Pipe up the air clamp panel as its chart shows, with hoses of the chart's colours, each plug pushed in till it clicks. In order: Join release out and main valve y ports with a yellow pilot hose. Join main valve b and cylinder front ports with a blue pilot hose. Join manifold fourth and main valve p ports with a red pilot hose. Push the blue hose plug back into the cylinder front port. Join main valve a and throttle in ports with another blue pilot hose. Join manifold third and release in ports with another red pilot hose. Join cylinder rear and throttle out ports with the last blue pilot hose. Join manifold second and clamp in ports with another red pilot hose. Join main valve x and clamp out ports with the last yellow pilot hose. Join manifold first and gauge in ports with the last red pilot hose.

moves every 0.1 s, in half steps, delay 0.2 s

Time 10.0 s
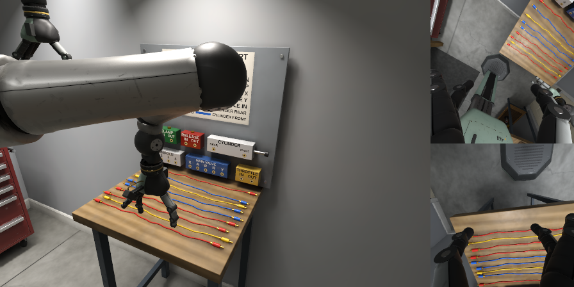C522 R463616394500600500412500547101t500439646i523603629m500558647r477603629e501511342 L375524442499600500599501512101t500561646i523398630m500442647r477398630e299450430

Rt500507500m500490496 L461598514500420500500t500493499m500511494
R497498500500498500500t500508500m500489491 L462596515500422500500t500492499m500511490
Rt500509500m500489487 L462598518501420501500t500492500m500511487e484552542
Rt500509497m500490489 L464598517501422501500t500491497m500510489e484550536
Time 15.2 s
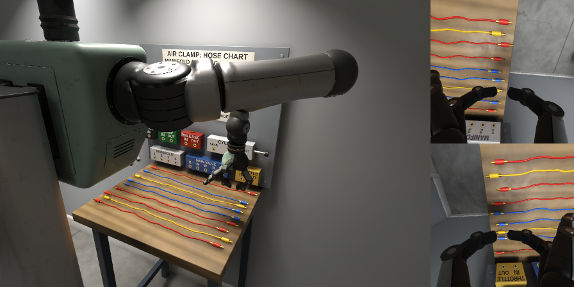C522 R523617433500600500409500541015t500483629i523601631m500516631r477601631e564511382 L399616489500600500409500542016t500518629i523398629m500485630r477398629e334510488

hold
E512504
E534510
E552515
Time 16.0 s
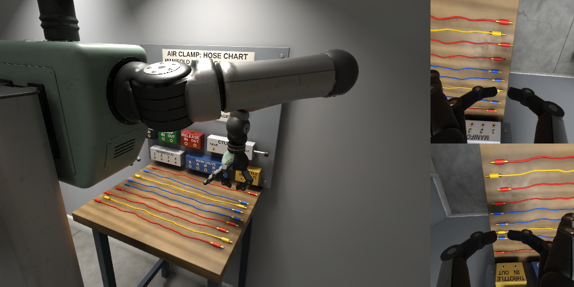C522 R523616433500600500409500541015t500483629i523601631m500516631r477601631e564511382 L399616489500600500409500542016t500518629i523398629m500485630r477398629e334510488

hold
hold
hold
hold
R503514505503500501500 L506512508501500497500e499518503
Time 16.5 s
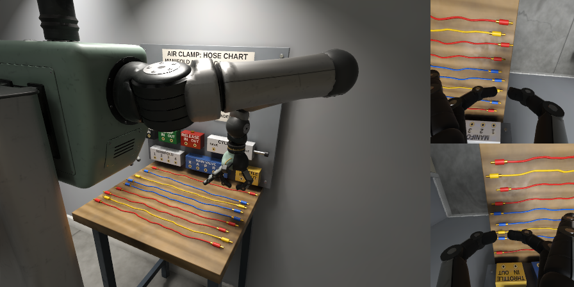C522 R523616433500600500409500541015t500483629i523601631m500516631r477601631e564511382 L399616489500600500409500542016t500518629i523398629m500485630r477398629e334510488

R506532513508500503500 L514528520503500492500e492536502
R511554524512502506500 L521546534503500488500
R514568533514502507500e506552490 L528558544506500484500
R517572536512502506500e505558497 L528564546505500487500
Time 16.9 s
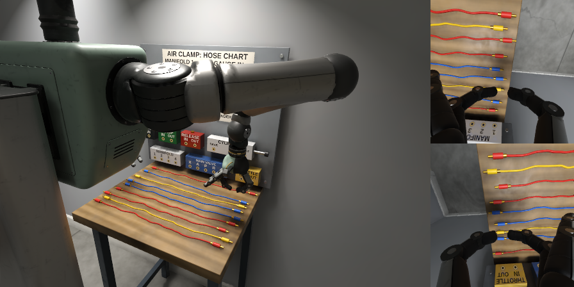C522 R524621435498600504409497541015t500483629i523601631m500516631r477601631e565514381 L401621492504600501409503542016t500518629i523398629m500485630r477398629e333514488

R517566536511500504500 L526560545504500489500
R517558536508500503500 L521556541
R516552534 L515552537503500496500
R511540528 L512542530
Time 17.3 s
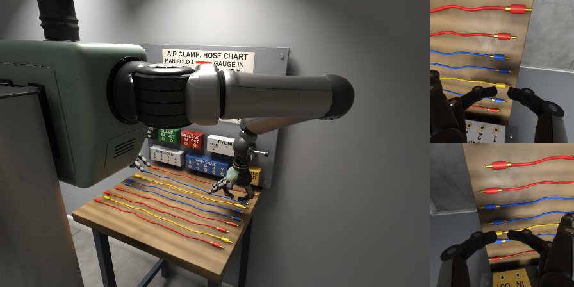C522 R528637443495599511410490542015t500483629i523601631m500516631r477601631e565524381 L408634502512599503410510542016t500518629i523398629m500484630r477398629e335521490

R508530521 L508532523
R505516511 L506516513
hold
hold
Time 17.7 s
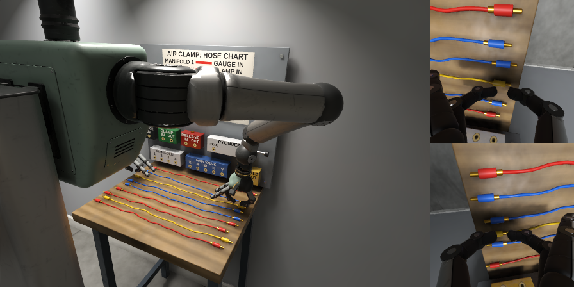C522 R531645449494599512410490542015t500483629i523601631m500516631r477601631e563529387 L410643509513599504410510542016t500518629i523398629m500484630r477398629e341526492

R498498496
hold
hold
R503510501e495502513 L504508489
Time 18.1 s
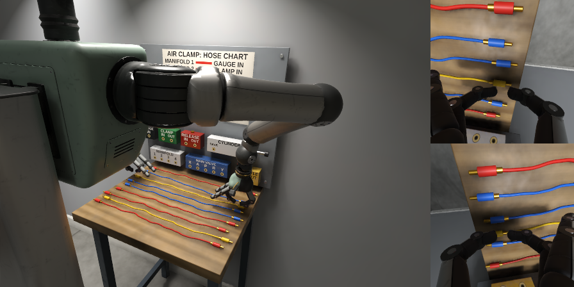C522 R531645449494599512410490542015t500483629i523601631m500516631r477601631e563529387 L411643509513599504410510542016t500518629i523398629m500484630r477398629e341527493

R504522503e493506519 L506518480e502526499
R504526503 L506524480
R501524502 L501526484
R500520500 L501522493
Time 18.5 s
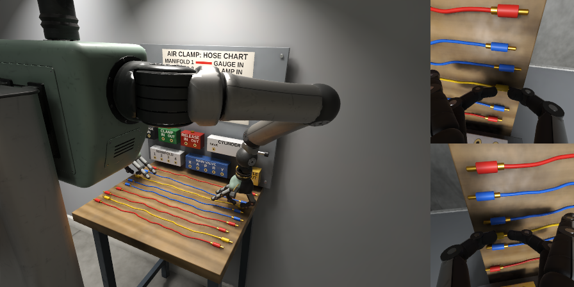C522 R531649450494599512410490542015t500483629i523601631m500516631r477601631e563530389 L412646506513599504410510542016t500518629i523398629m500484630r477398629e342529493

R499518498 L499520498
R495512489 L502512504
R491502482 L504504509
R488502475t500499501 L509498514
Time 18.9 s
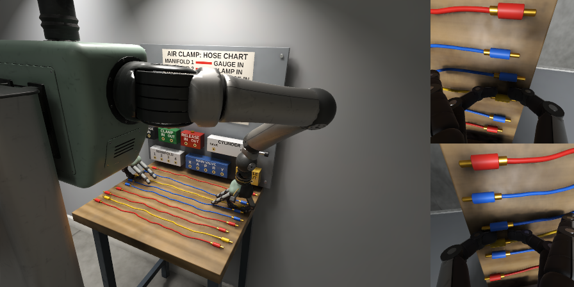C522 R532653450495599512410490542015t500483628i523601631m500516631r477601631e562533390 L412651505513599504410510542016t500518629i523398629m500484630r477398629e343533492

R487502473 L508498516
R487502473 L507498514
R488498475t500498502 L506496513
R494486483 L503484507
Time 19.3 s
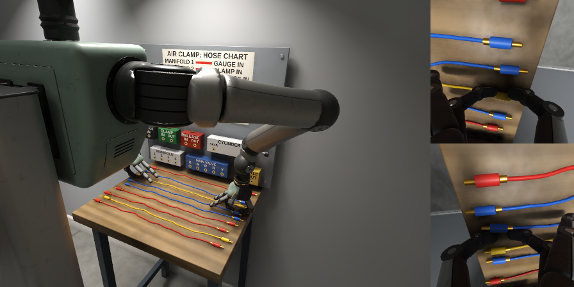C522 R529653446495599513410490542014t500484628i523601631m500516631r477601631e563533388 L414651509513599504410511542016t500518629i523398629m500484630r477398629e345533493

R498472496498504501500t500498502 L501468502500498500500
R501458515498516501500t500499500 L504458498500482500500
R501454530499532503500 L505454497498466501500
R503458543497552504500t500500499e492486530 L507460497496450500500
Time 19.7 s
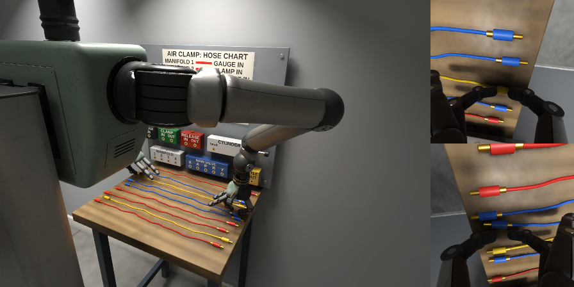C522 R528649444495599512411490544016t500482630i523601631m500516631r477601631e564532385 L415647510513599504409511540016t500518629i523398629m500484630r477398629e345532493

R504464547496564502500e487486544 L508464498496436500500
R504474536496570502500 L506476499496430502500e513498505
R501488515495570503500 L504488498496430502500e513502505
R500494504495570504500 L503494496496430500500e515506504
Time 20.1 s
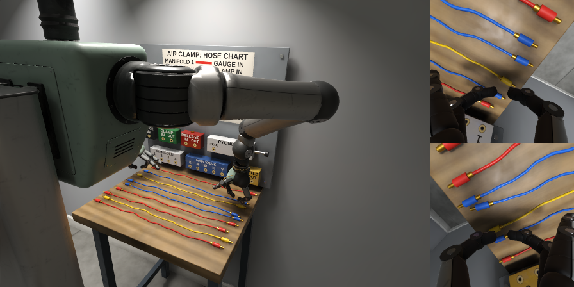C522 R529641453498599512436490576016t500482629i523601631m500516631r477601631e562528390 L416638510511599506401511500016t500518629i523398629m500484630r477398629e344530493

R499498498497572504500 L501498497494430501500
R499500498496570502500 L499500498496432502500
R500500500496570502500 L499500498496432502500
R499502503497570504500 L500504500496432500500
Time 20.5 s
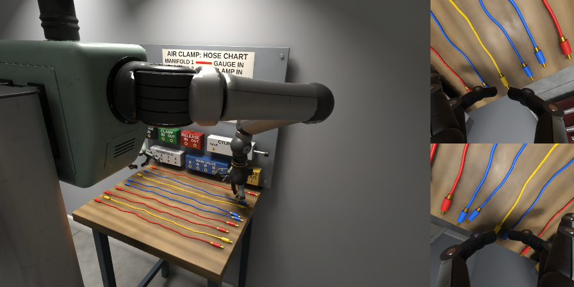C522 R529640454500600509483491598016t500482629i523601631m500516631r477601631e561530393 L417638510507600506414509450016t500518629i523398629m500484630r477398629e346531494

R498506501497562504500 L501506502496438500500
R501506502496548502500 L501506502496450502500e520510504
R501506502498534501500 L501504502498466501500
R500502500500518500500 L500502500500484500500
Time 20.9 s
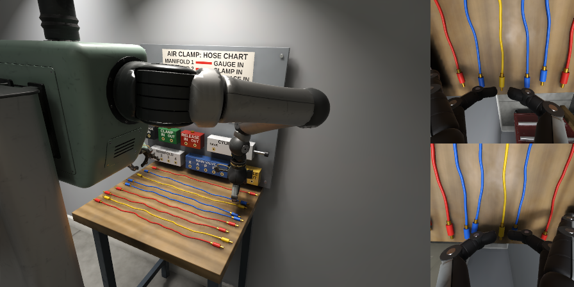C522 R529641455502600505531494595016t500482629i523601631m500516631r477601631e560533395 L417639511503600505447506415016t500518629i523398629m500484630r477398629e348534494

hold
L499498498500500500500
hold
R499500498
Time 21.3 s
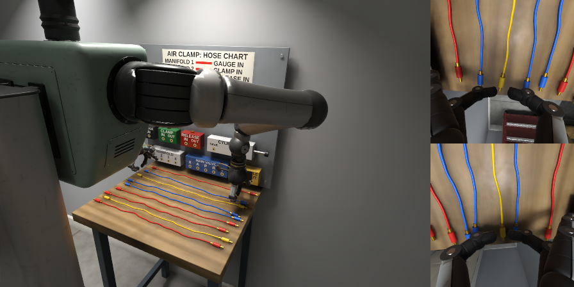C522 R530642455502600505542495590016t500482629i523601631m500516631r477601631e560535396 L417640511502600505457505410016t500518629i523398629m500484630r477398629e350535494

hold
hold
hold
R501508497502500499500e499500503 L503508496504504498500
R504522498506502499500e498508501 L505520496505508497500
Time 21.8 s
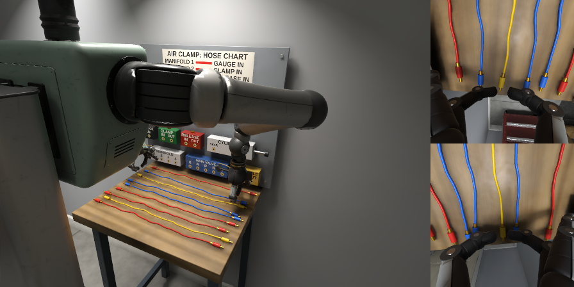C522 R530642455502600505542495591016t500482629i523601631m500516631r477601631e560535396 L417640511502600505457505410016t500518629i523398629m500484630r477398629e350535495

R506532499508502498500 L507532497505512497500
R505536497509502496500 L510536498506514495500
R504530500511502495500 L508534498510510493500
R502524499511502495500 L502528499512506492500
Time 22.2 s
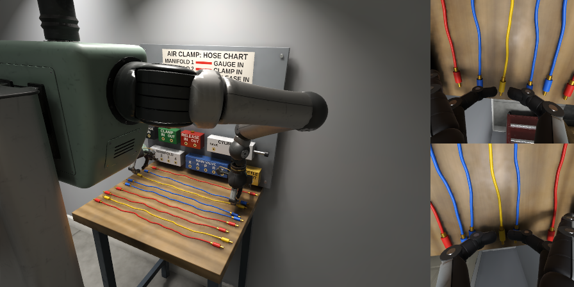C522 R530646455503600508543492590016t500482629i523601631m500516631r477601631e560536395 L418644511504600507452508413016t500518629i523398629m500484630r477398629e350537494

R499514498511502495500 L498518496510504493500
R498510496509500496500 L498510496508502494500e495500498
Le500498500
hold
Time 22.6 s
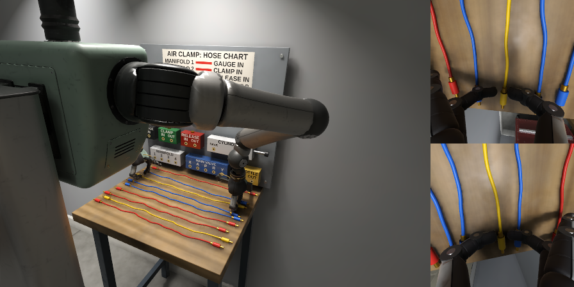C522 R531652456507599515544483588016t500482629i523601631m500516631r477601631e560540392 L419650511509599514448517416016t500518629i523398629m500484630r477398629e348541493

Rt500500501 L500500500
hold
R499500498
hold
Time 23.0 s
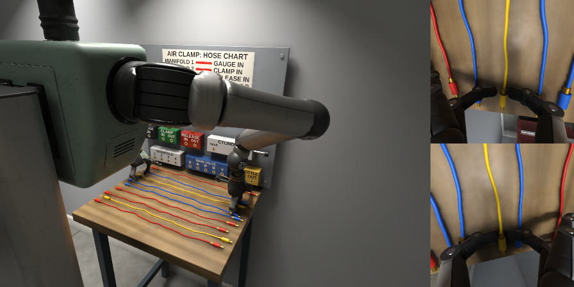C522 R532653456508598517543481588016t500482628i523601631m500516631r477601631e560540392 L420651511510598516448519417016t500518629i523398629m500484630r477398629e348540493

hold
R499502498t500503501i500502498m500496500r500502498 L499500498t500496500m500503501
R499504498t500504501m500495500 L497504499t500495500m500504501
Rt500504501m500495500 Lt500495500m500505500
Rt500504501m500495500 Lt500496500m500505500
Rm500495500 Lt500497500m500505500
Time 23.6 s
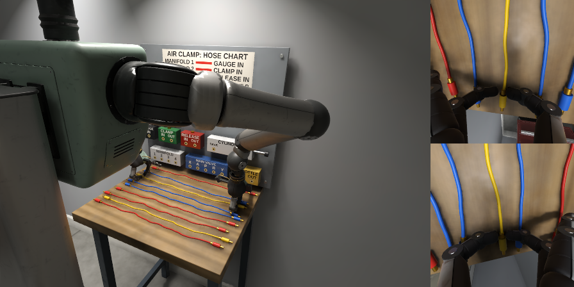C522 R531653455508598517543481588009t500485628i523601631m500512631r477601631e560540391 L419651511511598516448519417010t500514629i523398629m500487631r477398629e348541493

Rt500503500m500498500 Lt500497500m500505500
Rt500502498i500502498m500493496r500502498 Lt500498498i500501501m500507496r500501501
Rt500510493i500499501m500481486r500499501 Lt500488492i500505504m500520485r500505504
Rt500517487i500496503m500472475r500496503 Lt500487491i500506505m500522483r500506505
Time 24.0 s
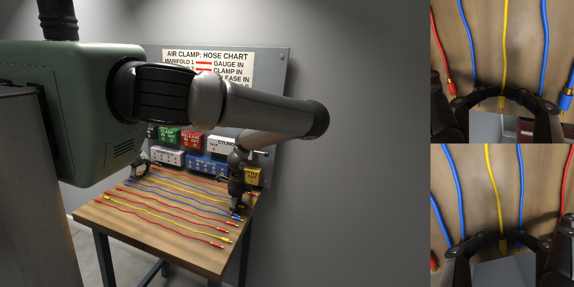C522 R531653455508598517543481588004t500488629i523600631m500510631r477600631e560540392 L419651511511598516448519417003t500512629i523398629m500491632r477398629e348541493

Rt500519486i500494505m500471475r500494505 Lt500489493i500506505m500517488r500506505
Rt500516489i500494505m500474479r500494505 Lt500492495i500506505m500514491r500506505
R498498496t500514491i500494505m500477483r500494505 L499498498i500507505m500515491r500507505
R498484496t500512493i500497502m500479486r500497502 L497488495t500493496i500506504m500513492r500506504
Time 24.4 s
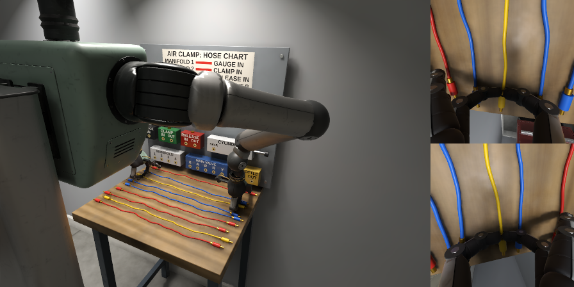C522 R532653456508598517543481588001t500489627i523596635m500507629r477596635e560540392 L419651511510598516448519417001t500511628i523404634m500492630r477404634e348541493

R497464493t500510495m500482489 L495476489t500495498m500510495
R491444485502492499500t500508496i500503498m500485491r500503498 L491462480t500497499i500503502m500506497r500503502
R481432478504482498500t500507497i500505496m500488493r500505496e515464475 L487452468502502499500i500501500r500501500
R469432466505468497500e514462469 L487444458502510499500i500498499r500498499
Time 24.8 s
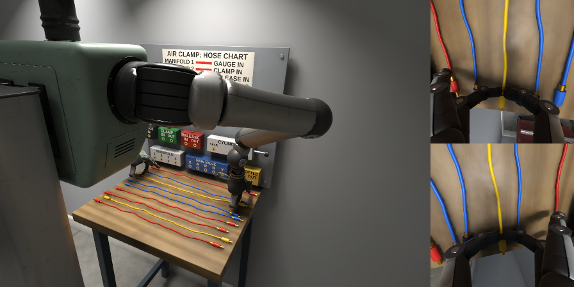C522 R531648455508598517543481588001t500489628i523589640m500507630r477589640e561539390 L419648510510598516448519417001t500511628i523410639m500492631r477410639e347540493

R459434460507454497500t500506497i500505496m500489494r500505496 L490442450502522499500i500496497r500496497
R455438457507450497500t500504498m500493496 L493446448503532496500
R454438458506448495500t500503499i500507495m500494497r500507495 L499448447503540496500i500497498r500497498
R455444466508448494500 L500450449503542496500
